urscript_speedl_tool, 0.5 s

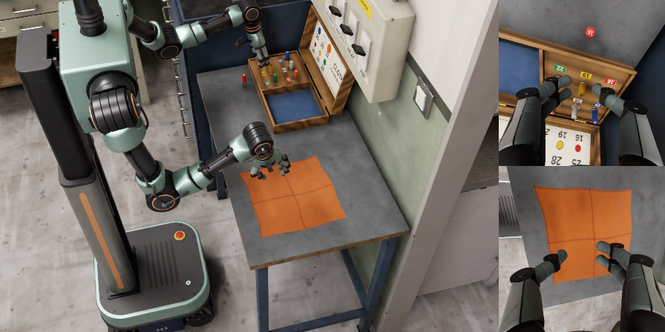R 31 1322 1098, 17 95 26, 94 -23 23, 43, tips 0 -31 145, 12 29 146, -12 29 146. L 1 1353 1688, 16 99 1, -43 6 90, 30, tips 0 24 146, 12 -23 147, -12 -23 147. Base. Camera 2267, -2 76 65, 100 3 0

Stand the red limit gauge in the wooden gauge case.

speedl(in_tool([0.001, -0.001, 0.000, 0.00, 0.00, 0.00]), a=5) # right
rq_move(167) # right
set_thumb([0.000, 0.000, 0.000]) # right
set_index([0.000, 0.000, 0.000]) # right
set_middle([0.000, 0.000, 0.000]) # right
speedl(in_tool([0.137, 0.016, 0.016, 0.03, 0.02, 0.37]), a=5) # left
rq_move(194) # left
set_thumb([0.000, 0.000, 0.000]) # left
set_index([0.000, 0.000, 0.000]) # left
set_middle([0.000, 0.000, 0.000]) # left
set_base([0.000, 0.000, 0.000])
